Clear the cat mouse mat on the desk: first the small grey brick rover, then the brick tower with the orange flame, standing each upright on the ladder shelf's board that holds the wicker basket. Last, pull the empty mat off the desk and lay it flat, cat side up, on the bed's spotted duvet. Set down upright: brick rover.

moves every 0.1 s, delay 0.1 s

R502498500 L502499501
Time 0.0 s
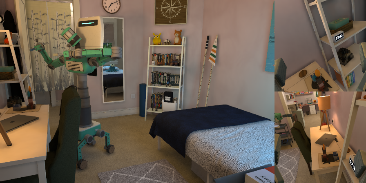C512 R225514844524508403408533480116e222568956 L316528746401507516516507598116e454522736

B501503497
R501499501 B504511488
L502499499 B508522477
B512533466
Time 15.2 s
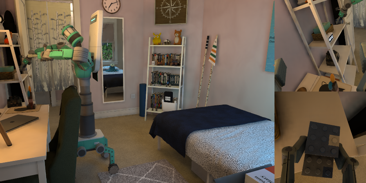C512 R158572879437577502504501600047e271513902 L289528704423507564564507576116e403522625

R480516512
R488518505
R493518501501500501500
R496516500
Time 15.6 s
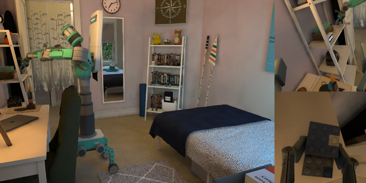C512 R150581884436577503504500600047e266519897 L289528704423507564564507576116e404522625

R498509499
hold
hold
hold
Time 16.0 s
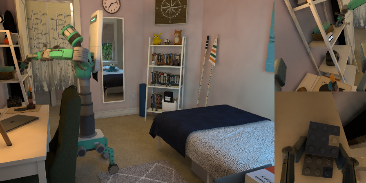C512 R149585884436577503504500600047e265520896 L289528704423507564564507576116e404522625

R502499499500501500523
hold
hold
hold
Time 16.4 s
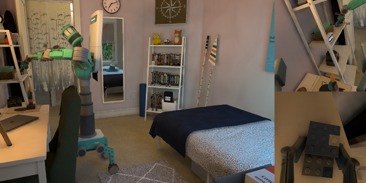C512 R149585884436577504505500600070e264520896 L289528704423507564564507576116e403522625

hold
hold
R503496499
R509490499
R518483498
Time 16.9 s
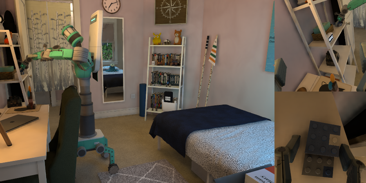C512 R150584883436577504505500600070e266519897 L289528704423507564564507576116e403522625

R530474496500499501500
R539469492500497501514
R542473481500493501500
R541481470500490501500
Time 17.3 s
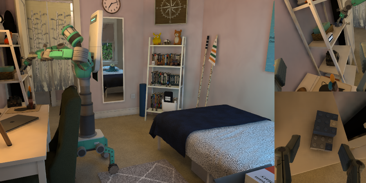C512 R165573879434576500500500600070e278513909 L290528704423507564564507576116e404522625

R537490461500487502500
R534495455501484503500
R533498454501483503500
R533499454500483503500
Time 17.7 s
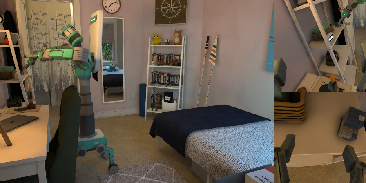C512 R179571861433573486478498598084e285514915 L289528704423507564564507576116e403522625

R534502454499482503500
R534504454498481503500
R534507456498481503500
R535509457498481503500
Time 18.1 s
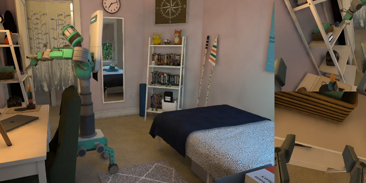C512 R193573842435569467453498588084e287518919 L289528704423507564564507576116e403522625

R535512458498481503500
R534513459497481503500
R534515461496481502500
R534516462496481502500
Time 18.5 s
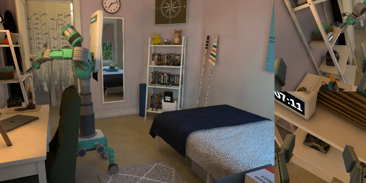C512 R208579824444565448431498572084e286521919 L289528704423507564564507576116e403522625

R533517463496481502500
R533518463496481501500
R532519463496481501500
R531520463496481501500
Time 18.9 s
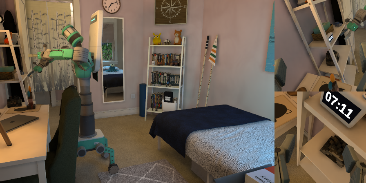C512 R221587808460560431414500550084e280520914 L289528704423507564564507576116e403522625

R530520462496481501500
R529520460496481501500
R527520458496481500500
R525521457497481500500
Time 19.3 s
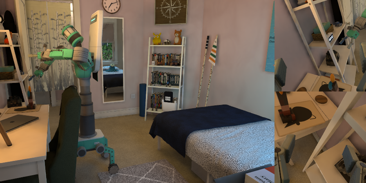C512 R234596791480556419403501524084e269520902 L289528704423507564564507576116e403522625

R523521455497481500500
R521521454497482500500
R519521453497482501500
R517521453497482501500
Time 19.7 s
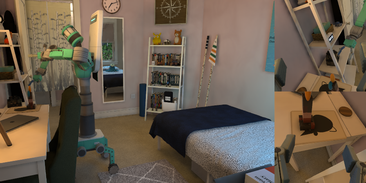C512 R242606771503552415400501497084e255520879 L289528704423507564564507576116e403522625

R514520453497482500500
R512518455498484500500
R509514464498488501500
R506509475498491501500
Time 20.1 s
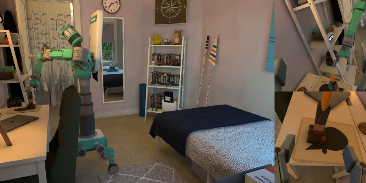C512 R248614752524549416404500473084e249523852 L289528703423507564564507576116e403522625

R503504488
hold
hold
R500499502500500500500
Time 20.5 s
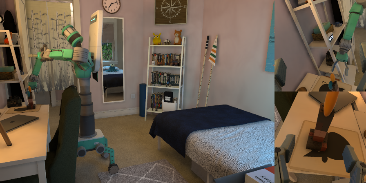C512 R248615749527548417405500469084e248524848 L290528704423507564564507576116e403522625

hold
hold
hold
hold
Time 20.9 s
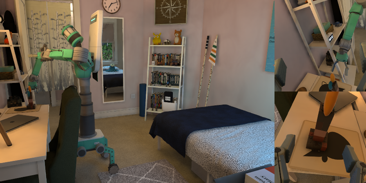C512 R248616749527549417405500469084e248524847 L290528704423507564564507576116e403522625

R503502493
R506505483500501500500
R509509473
R510511468
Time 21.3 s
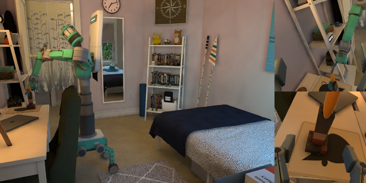C512 R250618742527549417405500470084e247528842 L290528704423507564564507576116e403522625

R510511470
R508510476500501500500
R506508482
R506506486
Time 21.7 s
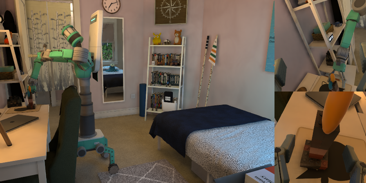C512 R254623730526549417405500470084e247535834 L290528703423507564564507576116e403522625

R504503493
hold
hold
R500499502499500500460
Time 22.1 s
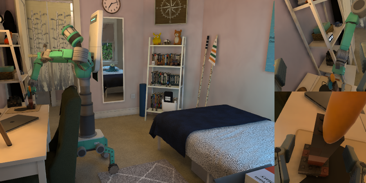C512 R255625728526549417405500470084e247537832 L290528704423507564564507576116e403522625

R500499501499500500460
R500499501500500500460
hold
R501498502500500501460
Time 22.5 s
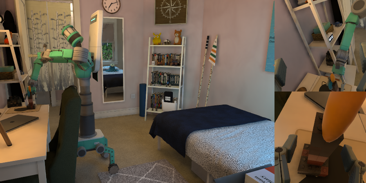C512 R254625728526548417405500470057e247537832 L290528704423507564564507576116e403522625

R501498502500500501460
R501498502500500500490
R501498501500500500490
R501497501500500500490
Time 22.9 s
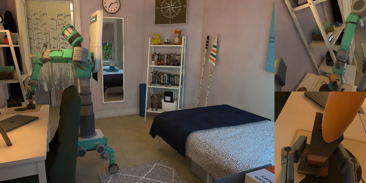C512 R254625728526549417405500470050e247537832 L289528704423507564564507576116e403522625

R500493502
R500486504
R499479506
R499475507
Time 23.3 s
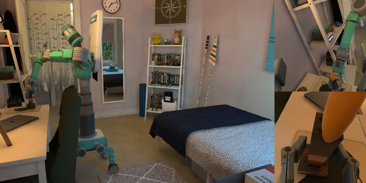C512 R254620729526549417404500470050e248533834 L289528704423507564564507576116e403522625

R499477507
R500483505
R500490503
hold
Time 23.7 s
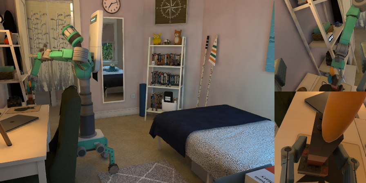C512 R253613731526549417404500470050e248527836 L290528704423507564564507576116e403522625

hold
hold
R500493510499503500500
R498486521499507500500
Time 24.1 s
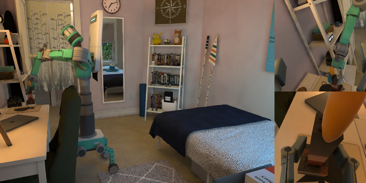C512 R253613732525549416404500472050e248527838 L289528703423507564564507576116e403522625

R495479534499511500500
R493475543500513500500
R493473546500515500500
R492472546499515499500
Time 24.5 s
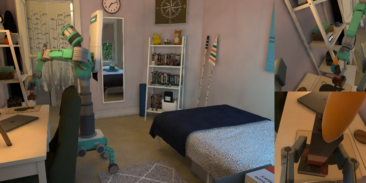C512 R250603748507549413400500491050e249533869 L290528704423507564564507576116e403522625

R489472547499516499500
R488472546499516500500
R486473545499516501500
R484472544499516500500
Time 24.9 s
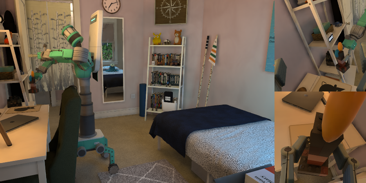C512 R244592769486549414401500515050e261544897 L289528704423507564564507576116e404522625

R482472543499516500500
R481472543499517500500
R479473542499517500500
R478473542500516500500
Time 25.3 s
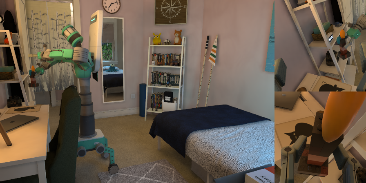C512 R236581788465549420408500540050e275543913 L289528704423507564564507576116e403522625

R476473541500516500500
R474473540499517500500
R472474539499517500500
R471474539500517500500
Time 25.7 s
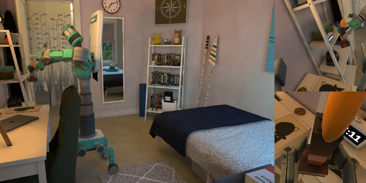C512 R225571806447549431421500561050e286542922 L289528704423507564564507576116e403522625

R469474539500516501500
R469475538499516501500
R469476538499517500500
R468477538500517500500
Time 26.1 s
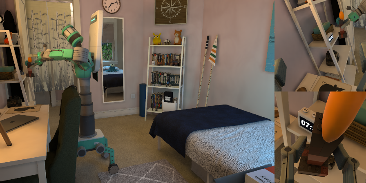C512 R211561823431549446438501579050e291541925 L289528704423507564564507576116e403522625

R467478538500516501500
R467480538500515501500
R466482538500514501500
R465485538500514500500
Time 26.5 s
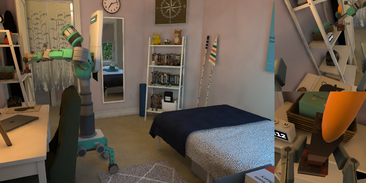C512 R196553840421548463457500590050e291540926 L289528704423507564564507576116e403522625

R463490537500513500500
R462494535500512501500
R461501533500510501500e487501493
R461506530500508501500
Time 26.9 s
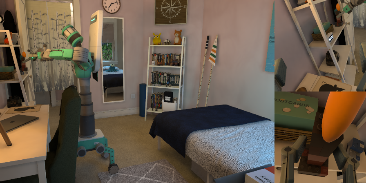C512 R178552856416549477474501597050e288539923 L289528704423507564564507576116e403522625

R467513524500505500500
R475515516501504501500
R484518508
R490519502
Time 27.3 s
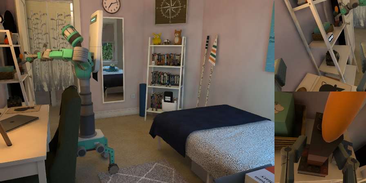C512 R166559864414549483480500598050e283540920 L289528704423507564564507576116e403522625

R494519499500500500500
R497516498
R499508498
R501501498
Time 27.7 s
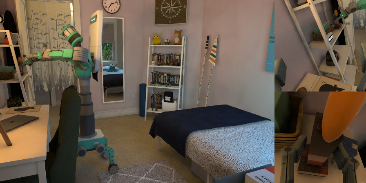C512 R163567864414549483480500598050e282541919 L289528704423507564564507576116e404522625

hold
hold
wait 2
R502498499500500501520
hold
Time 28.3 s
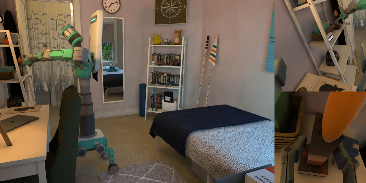C512 R163567864414549483480500598050e282541919 L289528704423507564564507576116e403522625

hold
hold
hold
hold
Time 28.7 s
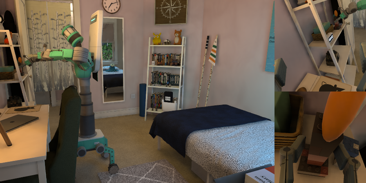C512 R163567864414548483480500598070e282541919 L289528704423507564564507576116e403522625

hold
hold
R507497501
R517494503
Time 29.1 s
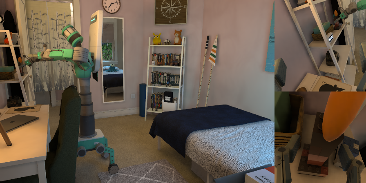C512 R164567864414548483480500598070e283541920 L289528704423507564564507576116e403522625

R530491505
R543489505501499500500
R549492498502497500460
R549496485505493500460
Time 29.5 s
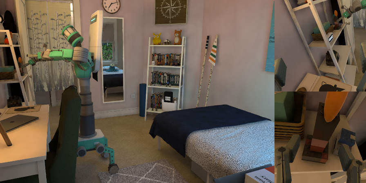C512 R178564866414548482480499598070e294543927 L289528704423507564564507576116e403522625

R544502472507489500460
R538506461508487500500
R535508456509486501460
R533509455510485502471
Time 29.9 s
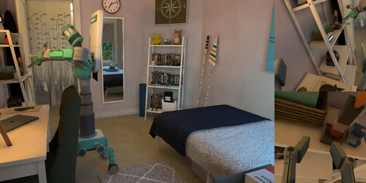C512 R196566853417550474464489593030e298544929 L289528704423507564564507576116e403522625

R533509456510485502500
R531509455510485502500
R529510454510485502500
R527511453510485503500
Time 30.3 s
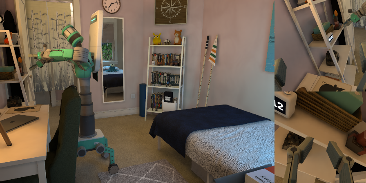C512 R209571834422552464446474580010e292543926 L289528704423507564564507576116e403522625

R526511452510485504500
R524512452510485504500e468499479
R522512452510485504500e466500473
R521513451510486505500e463500468
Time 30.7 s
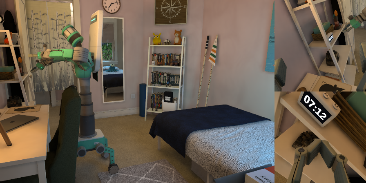C512 R220576813428554455432460561000e279542917 L289528704423507564564507576116e403522625

R520513450510486506500
R518513450510485506500
R517513451510485506500
R516513451510486506500
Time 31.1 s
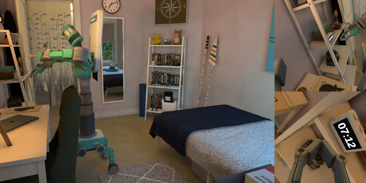C512 R227583791434555449425446538000e264541901 L289528704423507564564507576116e403522625

R515515451510486506500
R514515450510486507500e473502451
R515515451509486507500e478506449
R515515452509486507500
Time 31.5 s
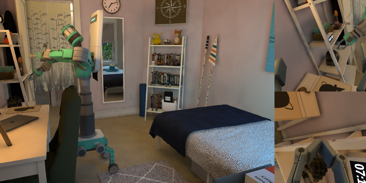C512 R234590769440557444426434513000e252542879 L289528704423507564564507576116e403522625

R514517452509486507500
R514517452508486507500
R514520453507486507500
R514521454507487507500
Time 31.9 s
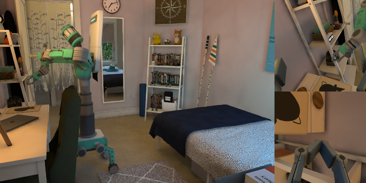C512 R240598748446559440433427489000e246542856 L289528704423507564564507576116e403522625

R514522455507487507500e498509450
R513523456506487507500e502512452
R513525456506488506500e504512454
R512526458505489506500
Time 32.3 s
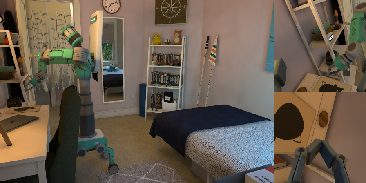C512 R245609727451560436445422469000e247546835 L290528704423507564564507576116e403522625

R512528459505489506500
R512530459505490506500
R512531460504490505500
R512531461504490505500
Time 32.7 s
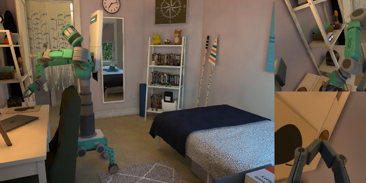C512 R251622708456561434458421455000e252553815 L290528704423507564564507576116e403522625

R509532467504491505500
R507533477502494503500
R504531488501497502500
R501527497
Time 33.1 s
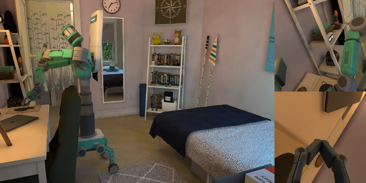C512 R254637695460562432469421447000e259561803 L290528703423507564564507576116e403521625

R499518501500499500500e506520497
R500508502e503511500
hold
hold
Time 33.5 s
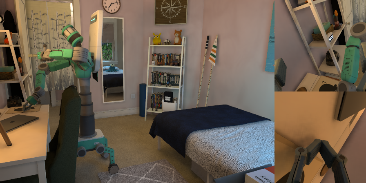C512 R254644694461562432470421446000e260566803 L289528704423507564564507576116e403521625

hold
R500501502
R499504503
R499506503
R499506504
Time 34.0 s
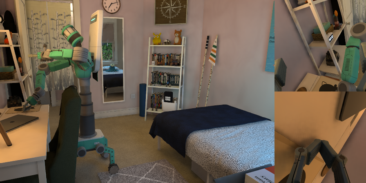C512 R254645694461562432470421446000e261567803 L290528704423507564564507576116e403521625

R498503508
R496500514
R495498519
R494499521
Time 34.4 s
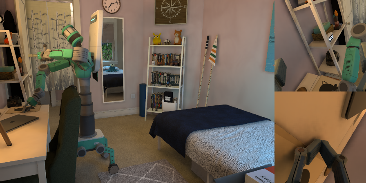C512 R253647698461562432470421446000e258568807 L290528704423507564564507576116e403521625

R494499520
R495498517
R498489509
R500478504
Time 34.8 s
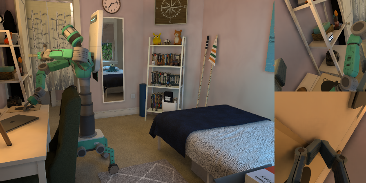C512 R250646706461562432470421446000e255566813 L290528704423507564564507576116e403521625

R504468506498500501500
R506464515497500502500
R509470530495500503500
R512480543493500504500e488506546
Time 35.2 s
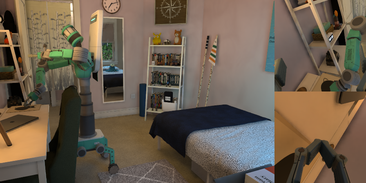C512 R252633710460559430472419449000e251558821 L290528703423507564564507576116e403521625

R514489551491500504500e492518551
R514493553491500505540e495518553
R514496552491499505540
R515501552492499505540
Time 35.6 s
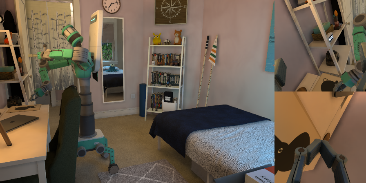C512 R258629731457547423477412459000e248565844 L290528704423507564564507576116e403522625

R515504552492500504540
R514507552492500504540
R512512551492499505520
R510518549492499504500
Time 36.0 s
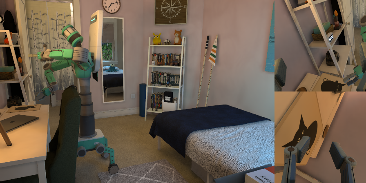C512 R264631753454535418483406469046e253572866 L290528704423507564564507576116e403522625

R506526544493499504500
R502532537494500504500
R499530526495500502500
R497523515497500501500e510514509
